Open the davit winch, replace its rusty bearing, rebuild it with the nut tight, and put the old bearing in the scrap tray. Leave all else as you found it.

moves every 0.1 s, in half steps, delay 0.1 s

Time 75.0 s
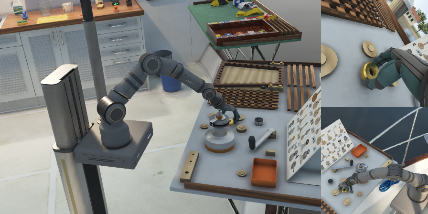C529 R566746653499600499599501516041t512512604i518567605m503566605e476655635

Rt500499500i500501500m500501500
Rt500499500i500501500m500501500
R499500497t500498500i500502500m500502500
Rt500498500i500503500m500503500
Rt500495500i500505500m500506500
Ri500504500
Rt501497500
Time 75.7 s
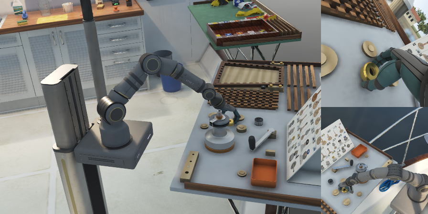C529 R566746653499600499599501516051t512508604i518572605m503571606e476655635

hold
R501494498t501498500i500502500m501502500
R501476498t500497500i500503500m501503500
R501452498i500502500m500502500
R501428498t500494500i500505500m500505500
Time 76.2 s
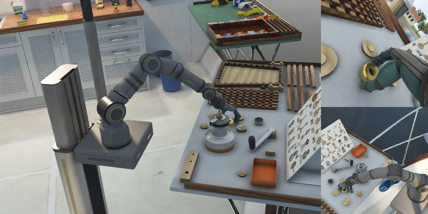C529 R566746653499600499599501516057t513505604i518574605m503574606e476655635

R499414497t500497500i500502500m500502500
R499416497t500494500i500506500m500506500
R499428497
R501452498
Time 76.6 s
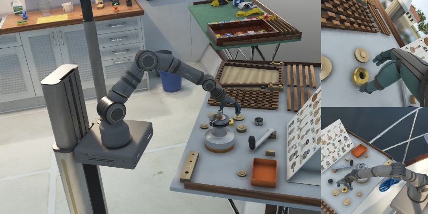C529 R566733653500600499599500516066t512500605i518578605m503578606e472650635

hold
hold
hold
hold
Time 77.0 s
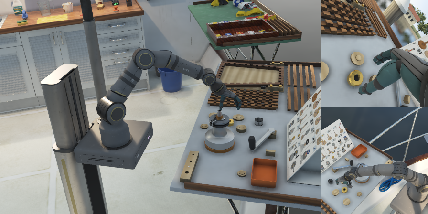C529 R566727653500600499599501516073t512497604i518582605m503582606e470648634

R500500500503502499500
R501502507508504497500
R505504519516512494500
R509508534529520488500
R514510548542532483500
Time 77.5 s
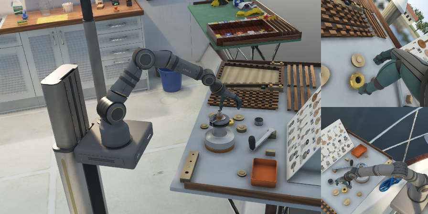C529 R566728655502600504599498513073t512497604i518582605m503582606e470648634

R518510555553544477500
R518508555564556473500
R515506546574568471500
R508504527580578467500
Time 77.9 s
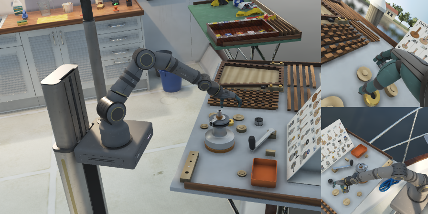C529 R570729665518593531598486485073t512497604i518582605m503582606e470649636

R495506502580588467500e507506499
R478506475578596466500
R457508447572600464500e506506502
R435508424562602461500e505506504
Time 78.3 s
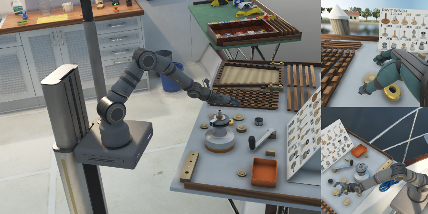C529 R570730666555567550575488435073t512497604i518582605m503582606e471650636

R411508408550602460500e506508502
R390504401537598459500e505508504
R376496399524592460500e505508504
R370486407513582460500e505506504
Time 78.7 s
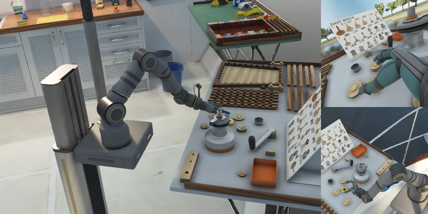C529 R557730651589539524526501403073t512497604i518582605m503582606e471651637

R372478419503570462500e505504504
R381472434497556466500e503504503
R398470448492544473500e503504503
R423472462492532479500e501504503
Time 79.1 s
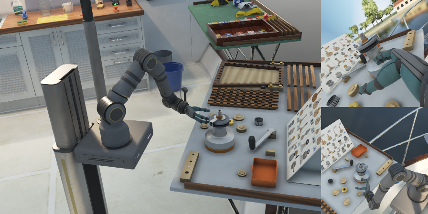C529 R536726637597519489488502401073t512497604i518582605m503582606e472651637

R449480476493522486500e504504502
R472488488495512491500
hold
hold
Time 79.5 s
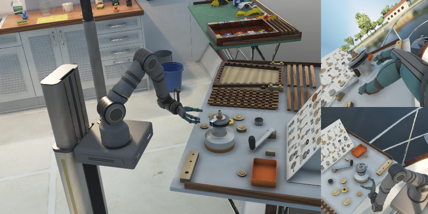C529 R527723633597511476476500403073t512497604i518582605m503582606e472651637

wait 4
R502498496
hold
hold
R502500496
hold
hold
R499504467
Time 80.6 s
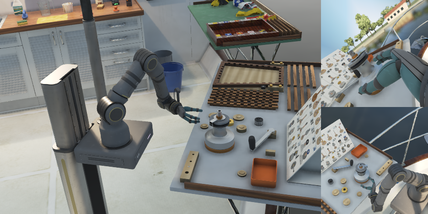C529 R527723633596510476476500403073t512497604i518582605m503582606e472652637

R498510434
R506516400
R521520389
R546518409
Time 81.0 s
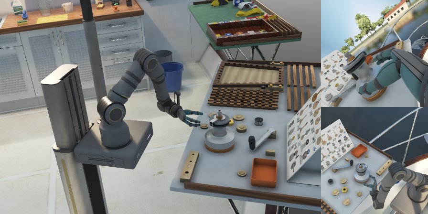C529 R527724625597510476476500403073t512497604i518582605m503582606e472651635

R567514435t500502500i500498500m500498500
R575510462t500504501m500499500
R569508475t500502500m500499500
R563506481t500503500i500499500
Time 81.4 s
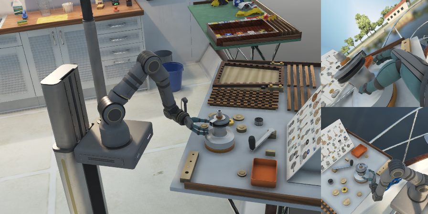C529 R537727613596510476476500403070t512498605i518580605m503581606e476652630

R555504484t500506501i500496501m500498500
R540502489t501500500i500499500m500499500
Rt500503500i500497500m500498500
Rt500498500i500502500m500500499
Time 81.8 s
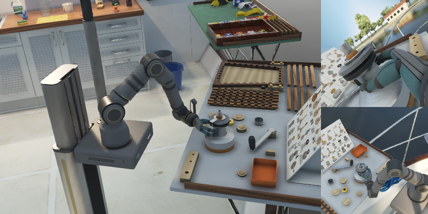C529 R546728610596510476476500403063t513503605i518578606m503580606e479655629

Rt500504500i500498500m500498500
Rt500497500i500502500m500500499
Rt500497499m500500501
Rm500501500
Rt500499499i500499499m500499500
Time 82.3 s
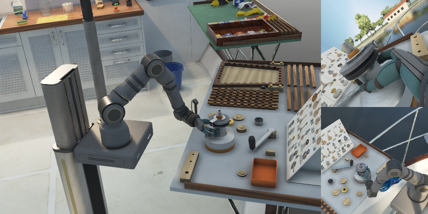C529 R547728610596510476476500403066t513501605i518579606m503579605e479655629

R501500498t500505501i500497500m500497500
R503498497t500502500i500500499m500498500
Rt500505500i500496500m500495500
Ri500495500m500495500
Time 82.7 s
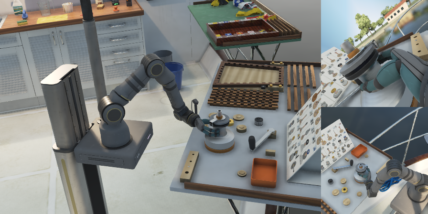C529 R547728610596511476476500403062t513503605i518577605m503577605e480655629

Rt500504500i500494500m500495500
Rt500504500i500495500m500495500
Rt500499500i500499500m500498500
Rt501515499i499491500m500495499
Rt502531495i499481498m500491499
R500496500t503542489i499473495m500486497
R499478497
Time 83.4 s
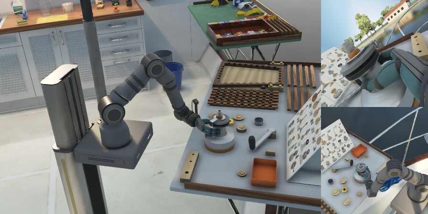C529 R547727610597510476476500403051t513507605i518571605m503572605e480655629

R499454497t504541487i500472493m500484496
R499430497
R499412497i500472494
R498394499
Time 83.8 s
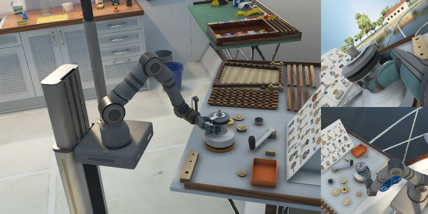C529 R547723610596511476476500403050t510508605i518570605m503571605e477652628

R499380497
R499368497
R499364497t509542487i500473494
R498364499
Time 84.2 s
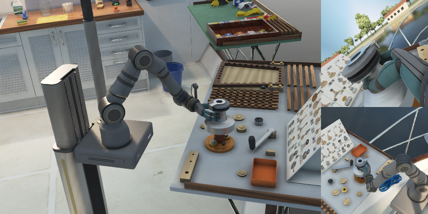C529 R547705610596511476476500403050t509508604i517570605m503571605e466641624

R499370508501498498500
R499402537501486498500
R500438572500470500500t509542487m501485497
R500474602500458500500
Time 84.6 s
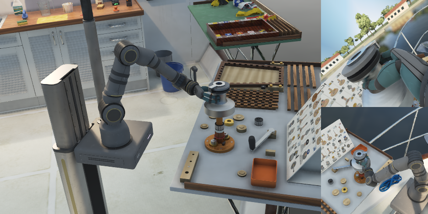C529 R547685612597511477477500403050t510508604i517570605m503571605e453634619

R500490617500452500500
R500500622501450498500
R501506620501450498500
R501518614500448500500
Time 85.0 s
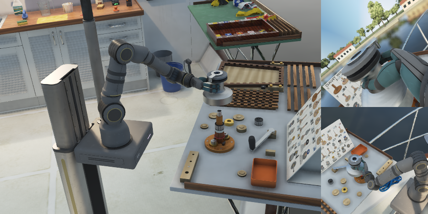C529 R548682630599511502502500400050t511508605i517570605m503571605e449633620

R500532607500450500500
R501550600500462500500
R499570593
R501588585
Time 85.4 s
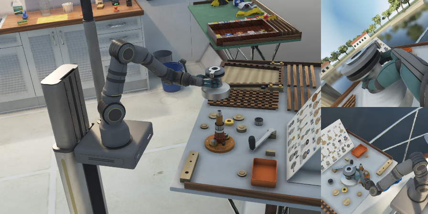C529 R548687650595510529529500404050t511508605i517570605m503571605e451634622

R501602574t509542487
R499610563
R500610556500498500500
R498604549
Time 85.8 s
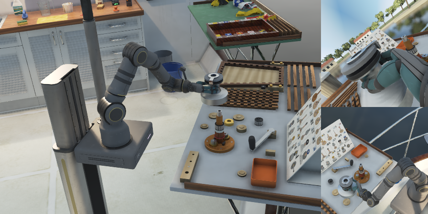C529 R548703663594510532532500405050t513508605i517570605m503570605e463642631

R500594541
R499578528
R498562519500500500500
R498550510t505542487
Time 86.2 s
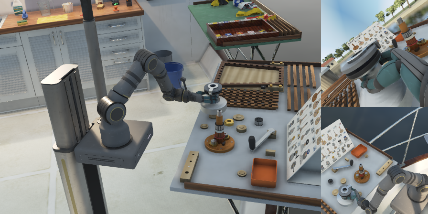C529 R548719671594510533533500406050t514507605i517570605m503570605e472654640

R498546504
R497544501
R499542497
R499528497
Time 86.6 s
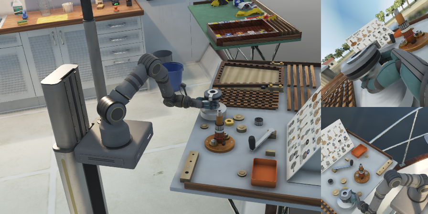C529 R548728673594510532532500405050t513508605i517570605m503570605e476661644

hold
hold
hold
R499502497t504533492i500480496m500489498
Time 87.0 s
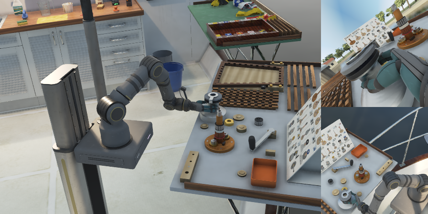C529 R548732673594510532533500405050t514507605i518570605m503570605e477664645

Rt501512500i500493500m500496500
Rt500499500i500501500m500501500
Ri499501500m500501500
Rt500499500i499502500m500502500
Rt500499500i500502500m500502500
Rt499495499i500505500m500506500
Rt499492499i500509500m500509500
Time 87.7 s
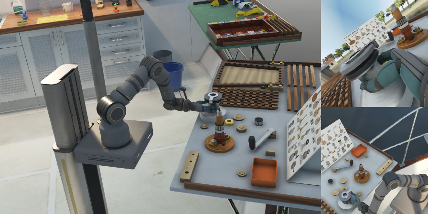C529 R548732673594510532532500405056t514504605i517573605m503573605e477664645

Rt499495500i500506500m500506500
Rt500499500i500502500m500502500
R494498498t500501500
R470492489
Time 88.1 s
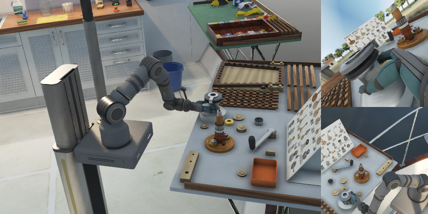C529 R548732673594510532533500405069t513498604i517580605m503580605e477664645

R440486477t500499500i500501500m500501500
R414478461499502502500
R404472450499504506500t500500501m500499500
R423470447499512517500t500501500m500499500
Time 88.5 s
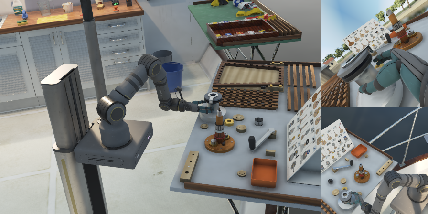C529 R540731670594511532533500405069t513499604i517580605m503580605e475660644

R448470449499520528500t500502500i500498500m500498500
R474470450497528538500t500507501i500496501
R486468451497530542500t500502500i500499500m500498500
R493466449499530543500t500505500i500498500
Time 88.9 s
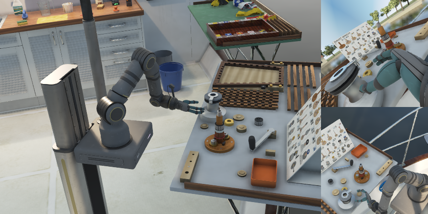C529 R530726662594523524524503403065t513501605i517578606m503579605e469650639

R496466448499530543500t500512500i500493500m500496500
R499466447499530543500t500499500i500498500m500498500
R499468447497530542500t500506500i500496500m500496500
R501468446497530542500t500495500i500502500m500499500
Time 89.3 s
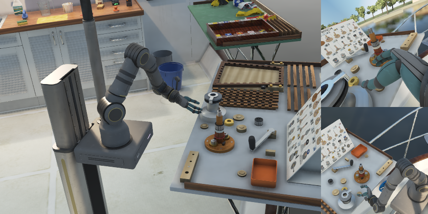C529 R529722653589545508506505400053t513509605i517573606m503576605e463642630

R503472447497530542500t500498500i500500499m500499500
R506474446497530542500
R510478441498528540500
R521480420498520530500t500499499
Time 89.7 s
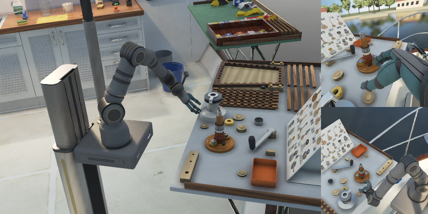C529 R529718644575565493488503401056t513506605i517574605m503574605e460638625

R533484392
R545490374
R552496370
R550500382
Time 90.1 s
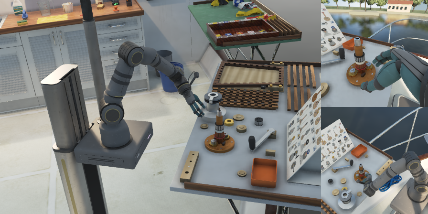C529 R533715629565574486479500402056t513505604i517574605m503574605e458636620

R544502403
R527502438
R513500469
hold
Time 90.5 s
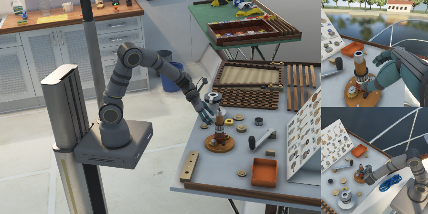C529 R540716612565574486479500402057t513505604i517574605m503574605e458636615

hold
hold
R515516496t500502501i500498501m500498500
R531534494t500504501i500496501m500497500
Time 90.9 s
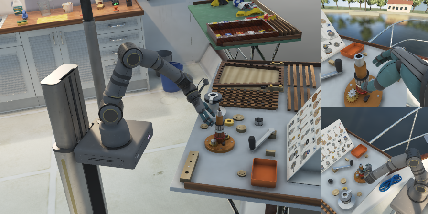C529 R541716611565574486479500402057t513505604i517574605m503574605e458636615

R541544491t500504500i500497500m500499500
R539542491t500507500i500496500m500499500
R525526493t500501500i500499500m500498500
Rt500502500i500497500m500497500
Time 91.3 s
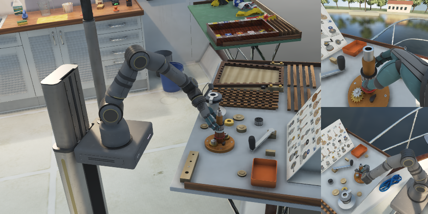C529 R547722610565574486479500402048t513510605i517569605m503572605e465639615

Rt500498500i500501500m500498500
Rt500501500i500498500m500497500
Rt500504500i500495500m500495500
Rt500504500i500495500m500495500
Rt500504500i500495500m500495500
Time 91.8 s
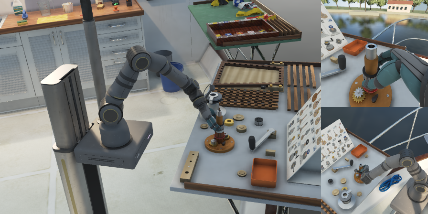C529 R548723610566574486479500402044t513511605i517567606m503568606e467640615

Rt500504500i500495500m500495500
R501500498t500504500i500495500m500494500
Rt500501500i500499500m500499500
Rt500506499i500497499m500499499
